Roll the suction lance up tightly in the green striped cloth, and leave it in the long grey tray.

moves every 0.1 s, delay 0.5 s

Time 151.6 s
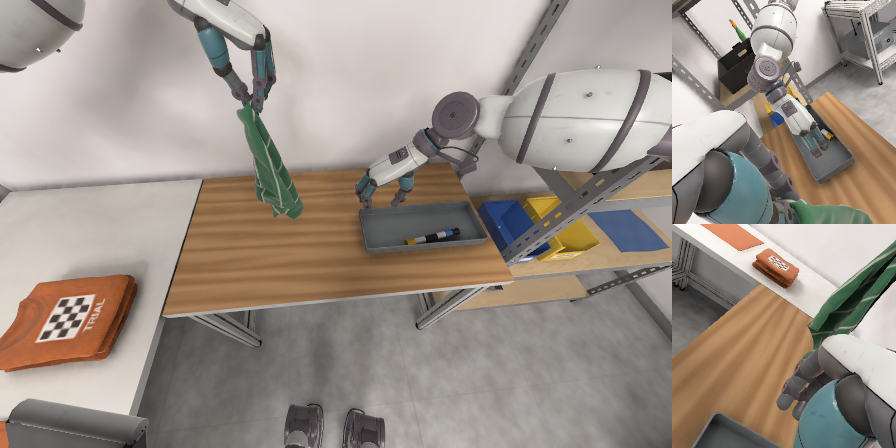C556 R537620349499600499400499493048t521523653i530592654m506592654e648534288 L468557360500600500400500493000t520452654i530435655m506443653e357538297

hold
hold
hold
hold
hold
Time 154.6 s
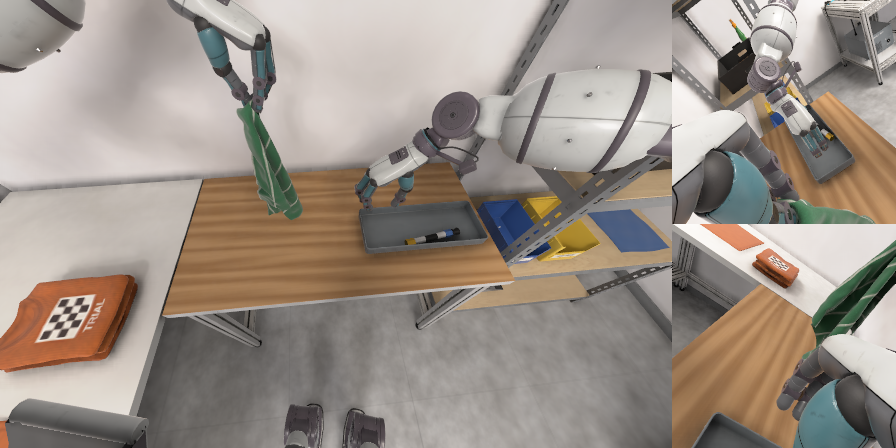C556 R537620349499600499400499493048t521523653i530592654m506592654e648534288 L468557360500600500400500493000t520452654i530435655m506443653e357538297

hold
hold
hold
hold
hold
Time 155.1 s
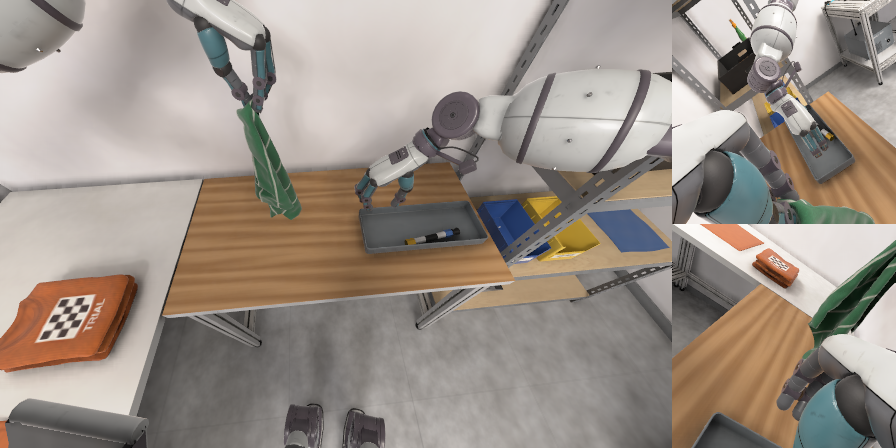C556 R537620349499600499400499493048t521523653i530592654m506592654e648534288 L468557360500600500400500493000t520452654i530435655m506443653e357538297

hold
hold
hold
hold
hold
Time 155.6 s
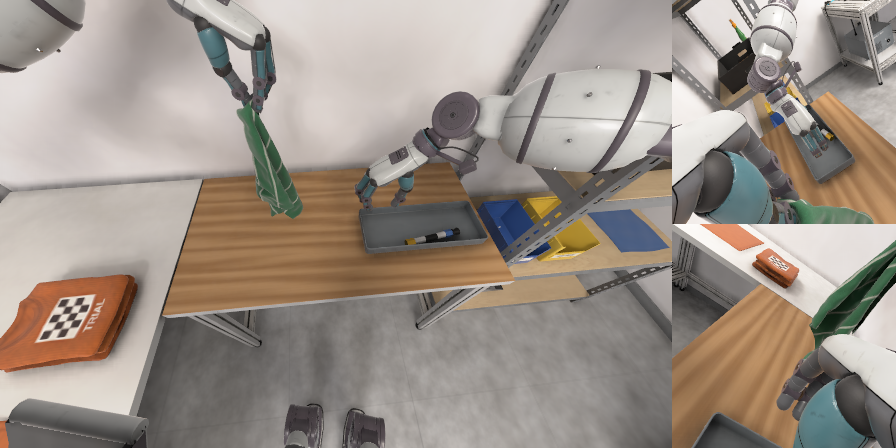C556 R537620349499600499400499493048t521523653i530592654m506592654e648534288 L468557360500600500400500493000t520452654i530435655m506443653e357538297

hold
hold
hold
hold
hold
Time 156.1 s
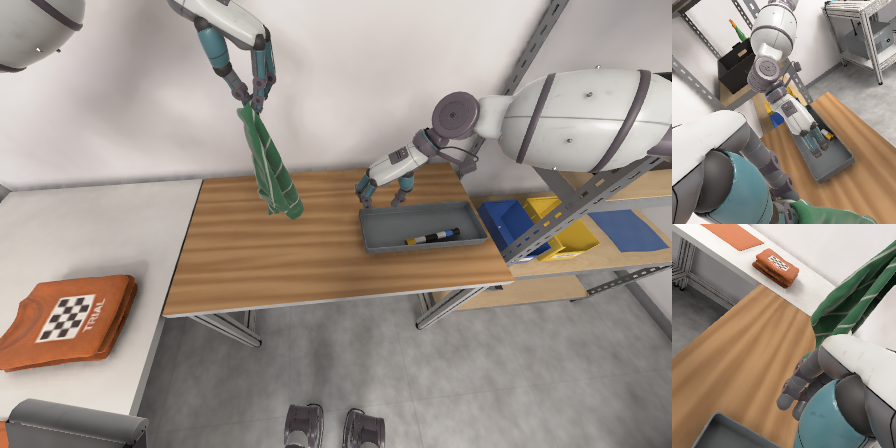C556 R537620349499600499400499493048t521523653i530592654m506592654e648534288 L468557360500600500400500493000t520452654i530435655m506443653e357538297

hold
hold
hold
hold
hold
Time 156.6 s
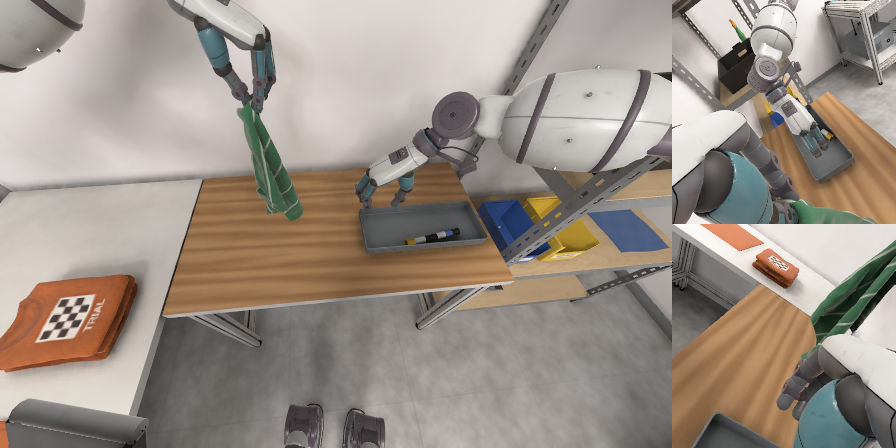C556 R537620349499600499400499493048t521523653i530592654m506592654e648534288 L468557360500600500400500493000t520452654i530435655m506443653e357538297

hold
hold
hold
hold
hold
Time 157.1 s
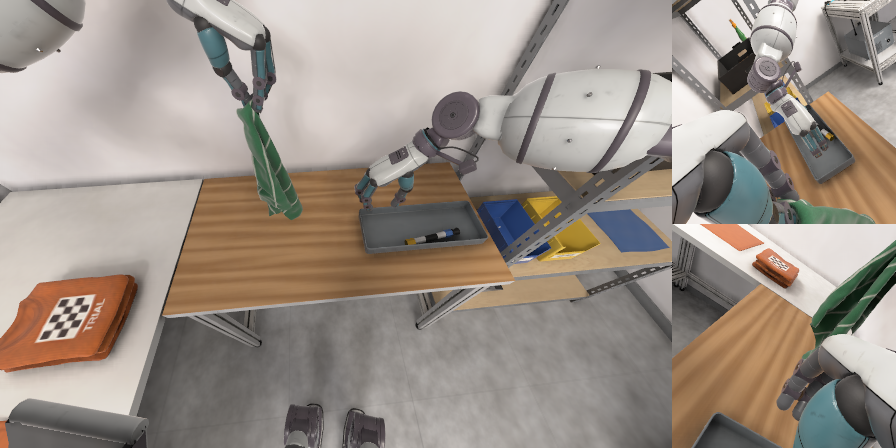C556 R537620349499600499400499493048t521523653i530592654m506592654e648534288 L468557360500600500400500493000t520452654i530435655m506443653e357538297

hold
hold
hold
L500500500500499500500
L500500501500494500500
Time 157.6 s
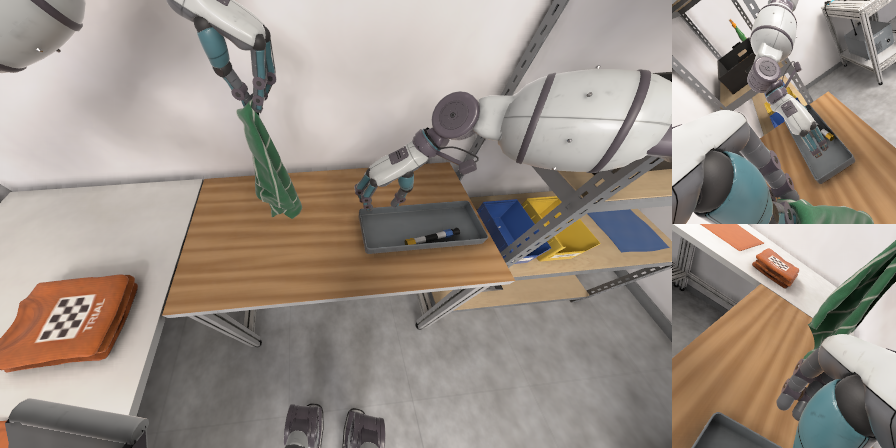C556 R537620349499600499400499493048t521523653i530592654m506592654e648534288 L468557360500600500400500493000t520452654i530435655m506443653e357538297

L500500503500489500500
L499499504500485500500
L499499504500483500500
L500499504500483500500
L500499504501483500500
L499499504501483500500
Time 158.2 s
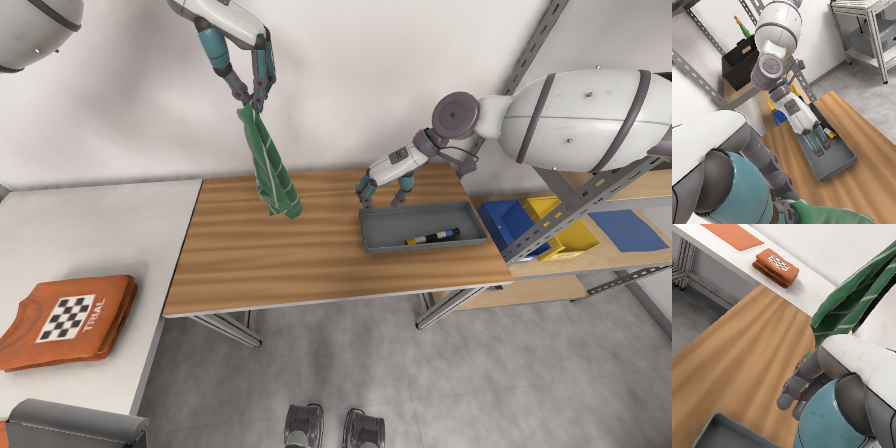C556 R537620349499600499400499493048t521523653i530592654m506592654e648534288 L468557360500600500401500488000t520452654i530435655m506443653e357538297

L499499504501482500500
L499499504500482500500
L500499504500483500500e497495497
L500499504501483500500e498492497
L500499504501483500500e499496499
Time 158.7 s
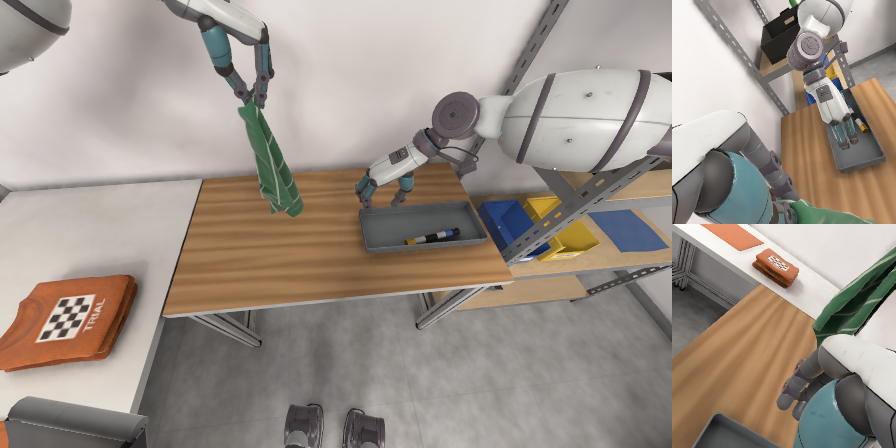C556 R537620349499600499400499493048t521523653i530592654m506592654e648534288 L468557362499600500409499459000t519452654i530435655m506443653e355537294

L500498504501483500500e500496500
L500501504500483500500
L500498504500483500500
L500499504500483500500
L499499504501483500500
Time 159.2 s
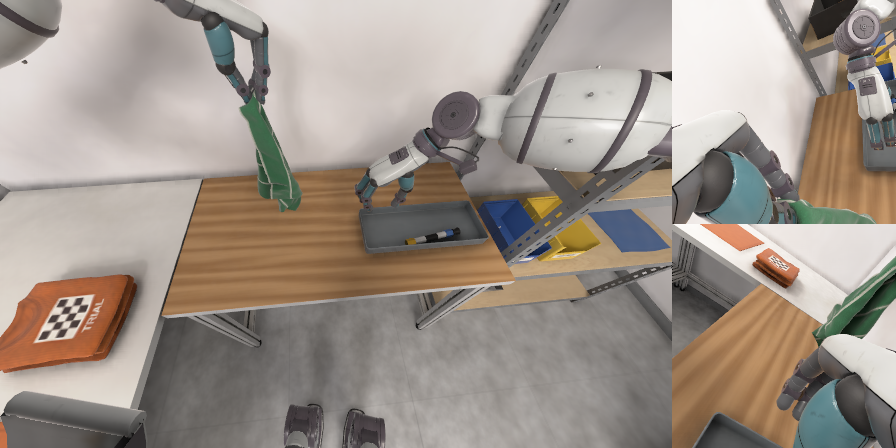C556 R537620349499600499400499493048t521523653i530592654m506592654e648534288 L467556364500600500425500433000t519452654i530435655m506443653e354534292

L499499504501482500500
L500500504500482501500
L500499505500483501500
L500499505500483501500
L500499504501483500500e508493509
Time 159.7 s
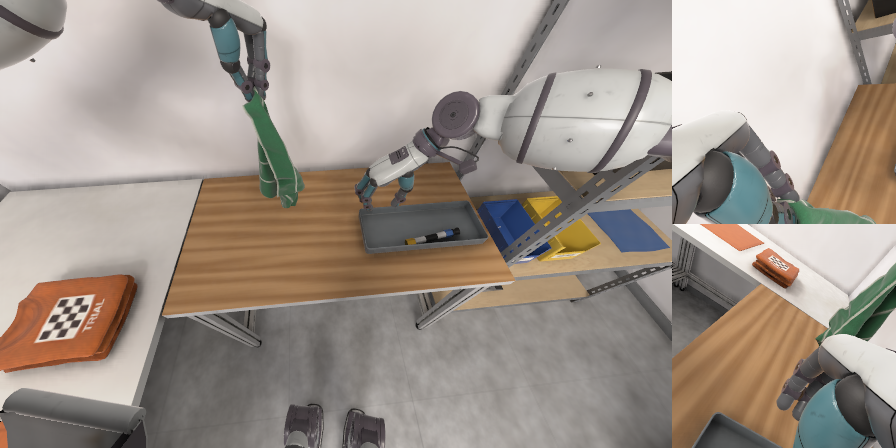C556 R537620349499600499400499493048t521523653i530592654m506592654e648534288 L467556366500600500449500414000t519451654i530435655m506443653e355533294

L500500504500483500500
L500499504500483500500
L500500504500483501500
L500499504501483501500
L500499504500482501500
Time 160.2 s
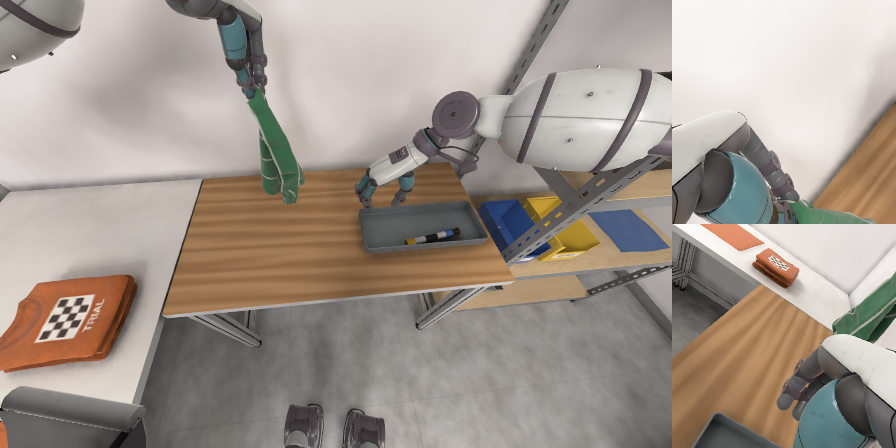C556 R537620349499600499400499493048t521523653i530592654m506592654e648534288 L467555369500600500478500403000t519451654i530435655m506443653e358532298

L500499504500482501500
L500499504500483501500
L500499504500483501500e514493514
L500499504500484500500e513492512
L500500504500486501500
